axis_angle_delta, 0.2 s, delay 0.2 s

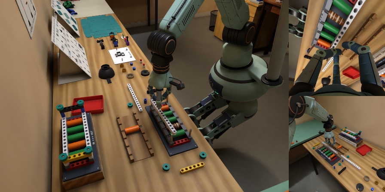R 443 237 134, 0 0 -100, 100 7 0, 22, tips 0 6 139, 23 11 146, -23 11 147. Base. Camera 647 838 683, -17 -75 -64, -97 25 -3

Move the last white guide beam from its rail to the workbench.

position: 0.3 -0.4 0.7; rotation: -0.62 0.77 -0.13 0.1; gripper: 2.1; thumb: 0.0 0.0 -0.1; index: 0.0 0.0 0.0; middle: 0.0 0.0 0.0
base: 0.0 0.0 0.0
